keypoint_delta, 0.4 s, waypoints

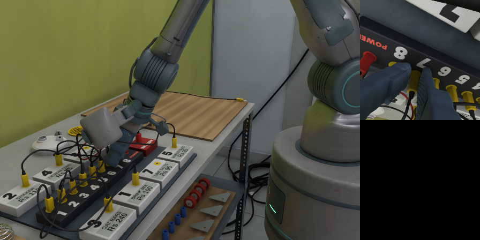R -162 377 708, -45 89 8, -23 -3 -97, 15. Base. Camera 1283, 0 36 93, 100 0 0

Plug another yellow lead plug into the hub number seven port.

R489496501505501513499501492 B500500500
